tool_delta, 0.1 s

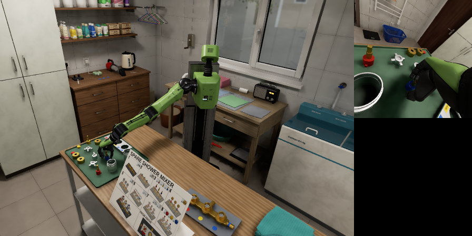R -417 921 1184, 0 100 0, -99 0 12, 38, tips 15 20 124, 24 73 126, 6 73 125, -10 40 66. Base. Camera 1775, 2 47 88, 100 -3 0

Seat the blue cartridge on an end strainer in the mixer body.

R500500500500500500490t500505500i500495500m500495500r500500499 B500500500
